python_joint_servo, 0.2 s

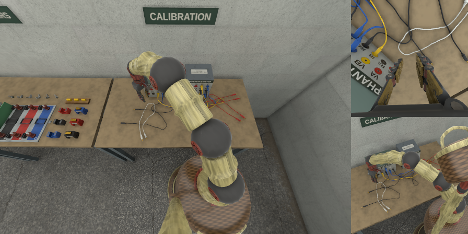R joints -30 39 24 65 0 52 -15, 652 356 122, 0 -1 -100, -71 71 0, 34. Torso joints 273. Base. Camera 44 190 925, 46 -5 -88, -10 -100 0
arm.servo_j([-0.521, 0.675, 0.414, 1.141, -0.005, 0.907, -0.259])
arm.gripper.move(0.034)
torso.move(0.273)
base.move(0.000, 0.000, 0.000)

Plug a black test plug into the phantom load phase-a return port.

arm.servo_j([-0.564, 0.703, 0.411, 1.119, 0.002, 0.899, -0.543])
